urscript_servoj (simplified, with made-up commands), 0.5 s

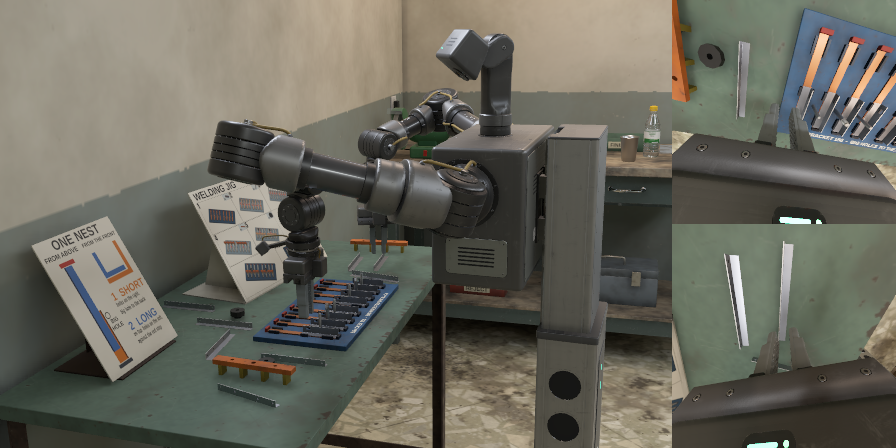R joints 111 52 -121 121 -71 4 41, 438 -360 54, 0 0 -100, -91 -41 0, 16. L joints 110 31 -111 135 -70 5 15, 391 208 83, 0 0 -100, 6 -100 0, 16. Torso joints 702. Base. Camera -287 1607 655, 38 -89 -24, -92 -39 -3
right: servoj([1.9302, 0.9159, -2.1095, 2.1095, -1.2454, 0.0642, 0.7171])
right: rq_move(218)
left: servoj([1.9236, 0.5455, -1.9460, 2.3612, -1.2249, 0.0807, 0.2598])
left: rq_move(218)
set_torso([0.702])
set_base([0.000, 0.000, 0.0000])

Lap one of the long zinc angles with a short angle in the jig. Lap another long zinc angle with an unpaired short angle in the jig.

right: servoj([1.9087, 0.9953, -2.1200, 1.9855, -1.2622, 0.0608, 0.8231])
left: servoj([1.8644, 0.7709, -2.0423, 2.3173, -1.2385, -0.0202, -0.0200])
set_base([0.000, 0.000, -0.0003])
